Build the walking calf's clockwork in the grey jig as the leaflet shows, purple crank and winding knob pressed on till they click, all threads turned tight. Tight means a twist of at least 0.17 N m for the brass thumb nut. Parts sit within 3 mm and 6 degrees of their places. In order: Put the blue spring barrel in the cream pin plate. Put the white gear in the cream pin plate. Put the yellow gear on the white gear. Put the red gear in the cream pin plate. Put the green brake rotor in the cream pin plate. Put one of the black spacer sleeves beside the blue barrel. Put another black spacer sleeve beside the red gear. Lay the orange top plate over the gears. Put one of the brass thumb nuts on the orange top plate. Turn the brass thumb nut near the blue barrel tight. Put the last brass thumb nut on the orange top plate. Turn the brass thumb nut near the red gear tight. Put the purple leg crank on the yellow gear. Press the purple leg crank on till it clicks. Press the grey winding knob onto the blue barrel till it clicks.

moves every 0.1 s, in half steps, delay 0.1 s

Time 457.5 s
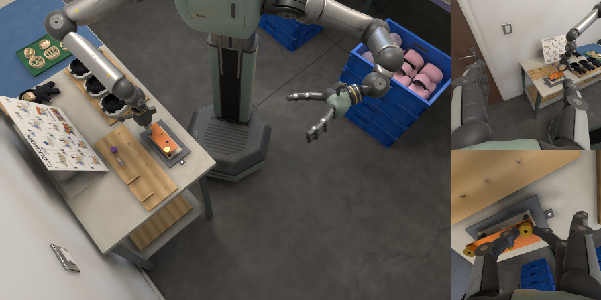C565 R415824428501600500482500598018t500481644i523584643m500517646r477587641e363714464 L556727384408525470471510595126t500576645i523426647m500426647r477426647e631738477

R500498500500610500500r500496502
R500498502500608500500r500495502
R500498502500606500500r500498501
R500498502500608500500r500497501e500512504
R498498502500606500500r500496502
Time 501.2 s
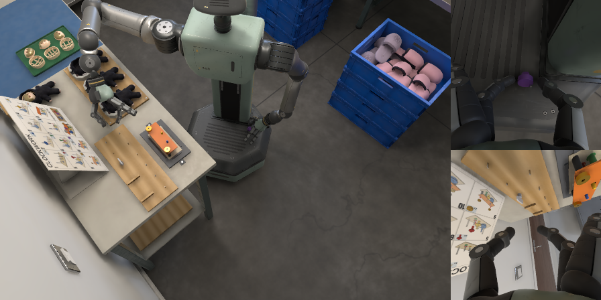C565 R383801422521570432597496525038t500472645i523601631m500527647r477603629e357770541 L533975508443581512523502597039t500529645i523400631m500473647r477400631e585845518

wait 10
Lt500496500i500498498m500503500r500498498
Lt500495500m500505500
Lt500495500
Lt500495500m500505500
Lt500495500m500505500
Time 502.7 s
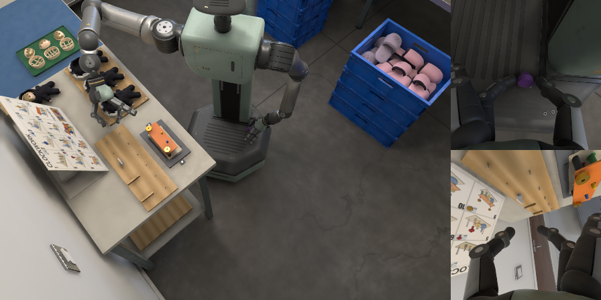C565 R383801422521570432597496525038t500472645i523601631m500527647r477603629e357770541 L533975508443581512523502597031t500526645i523400632m500476647r477400632e585845519

Lt500495500m500505500
Lt500495500m500505500
Lt500499499m500502499
Lt500496498i500498499m500507497r500498498
Lt500493497i500502501m500512495r500502501
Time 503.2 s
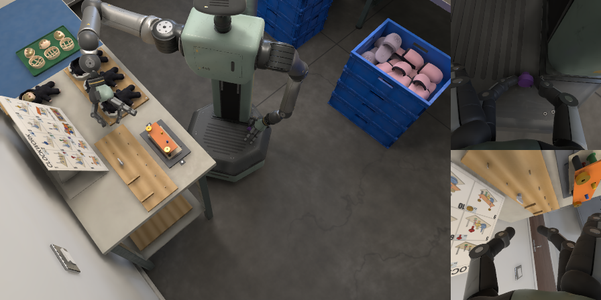C565 R383801422521570432597496525038t500472645i523601631m500527647r477603629e357770541 L533975508443581512523502597025t500522645i523400632m500480647r477400632e585845519

Lt500492497i500506504m500513495r500505504
Li500506505m500512496r500506505
Li500506505r500505503
Li500507504r500503502
Li500507504
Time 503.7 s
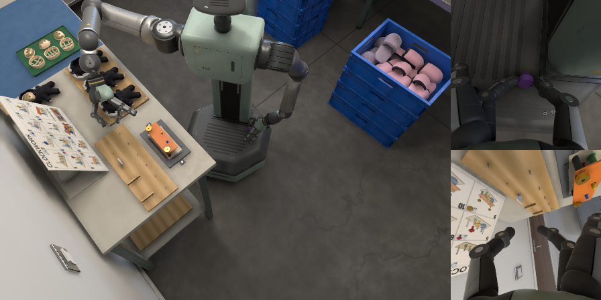C565 R383801422521570432597496525038t500472645i523601631m500527647r477603629e357770541 L533975508443581512523502597022t500521644i523408638m500481646r477410639e585845519

L500496500i500507504r500505503
L500488500i500507504
L502478500
L502472502498502500500i500507504r500504502
L502470502
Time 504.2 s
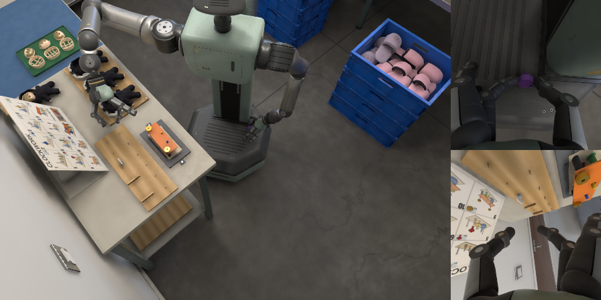C565 R383801422521570432597496525038t500472645i523601631m500527647r477603629e357770541 L533971508443581512524503597022t500521644i523418643m500481646r477415642e588842522

L502472500498500500500i500505502r500503502
L502480500r500503502
hold
Lr500501500
hold
hold
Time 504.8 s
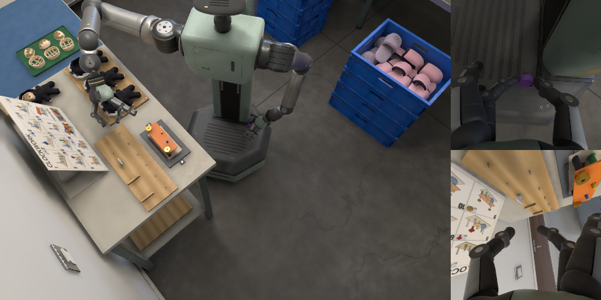C565 R383801422521570432597496525038t500472645i523601631m500527647r477603629e357770541 L533967508443581511524503597022t500521644i523423645m500481646r477419644e590838525

Lr500502500
hold
Lr500503501
hold
L508494496498502498500
L520486487496508496500
L535476477492512494500
L549464464488518492500
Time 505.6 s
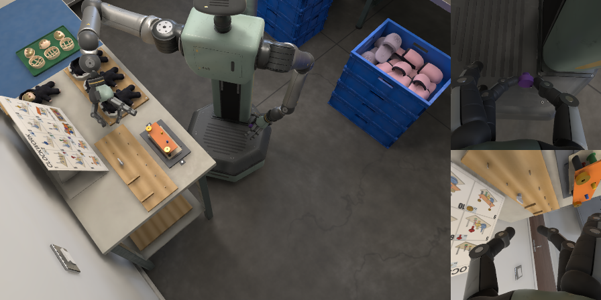C565 R383801422521570432597496525038t500472645i523601631m500527647r477603629e357770541 L537964506446583511529506596022t500521644i523423645m500481646r477422645e594836525

L555454456484524491500
L552448448480528491500
L544446447480528489500
L538448447480530487500
L532450449480530487500
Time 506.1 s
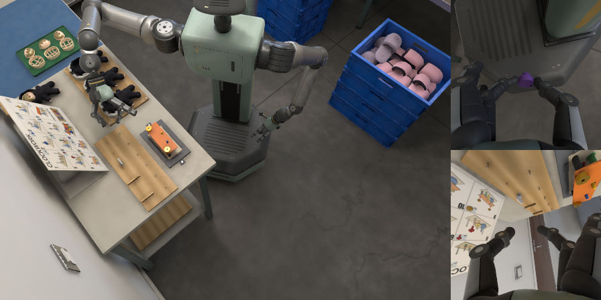C565 R383801422521570432597496525038t500472645i523601631m500527647r477603629e357770541 L550950492458590508553517583022t500521644i523423645m500481646r477422645e608825524

L530450449480530489500
L530450449478530489500
L532448449478530487500
L530452451480528487500
L528456453482528489500
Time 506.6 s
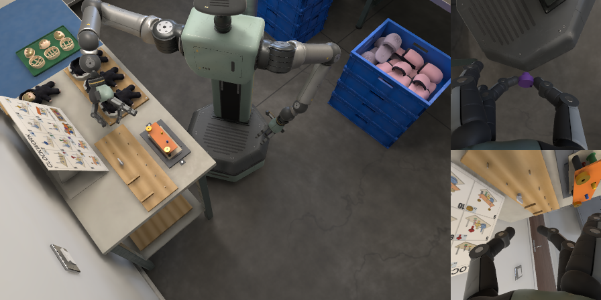C565 R383801422521570432597496525038t500472645i523601631m500527647r477603629e357770541 L558938480469595501574523563022t500521644i523423645m500481646r477422645e617816520

L525462459484524491500
L519470471488518492500
L511482482492510496500
L506492492496504498500
hold
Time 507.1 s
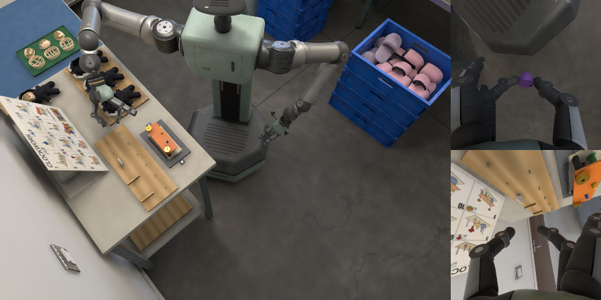C565 R383801422521570432597496525038t500472645i523601631m500527647r477603629e357770541 L563930472475597495585524547022t500521644i523423645m500481646r477422645e623809516

hold
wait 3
L500498500
L500494500
R500500500e500492502 L500492500e496492506
Re502486504 L500488500e496490506
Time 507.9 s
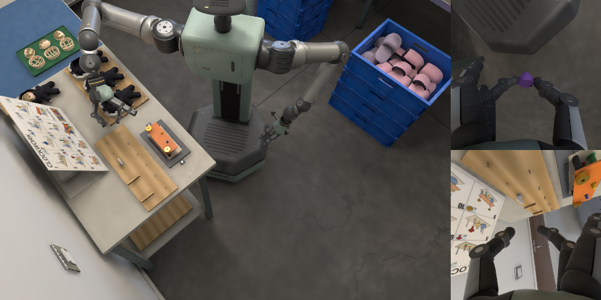C565 R383801422521570432597496525038t500472645i523601631m500527647r477603629e357770541 L563929472476597494585524547022t500521644i523423645m500481646r477422645e623808516

Re502482506 L500486500e498486502
R502502502e502484506 L502484500e500482500
Re502480506 L502480500e500480500
Re502476506 L500478500e500478500
Re502472506 L500474500e500474500
